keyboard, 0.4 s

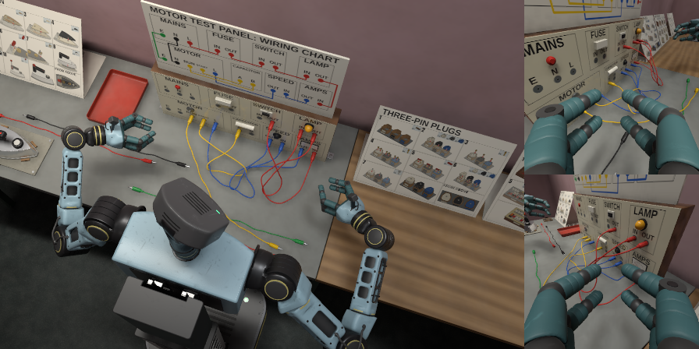R 229 1472 577, -57 29 77, 81 1 59, 22, tips 19 -19 131, 19 19 131, -19 20 131, -19 -19 131. L -314 1471 762, 91 30 27, 28 0 -96, 23, tips 19 19 131, 19 -20 131, -19 -20 131, -19 19 131. Base. Camera 1682, 2 92 39, 100 -2 0

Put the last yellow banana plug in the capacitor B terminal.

R> a2 r1 x1 L> a2 B 5 -16 0.0
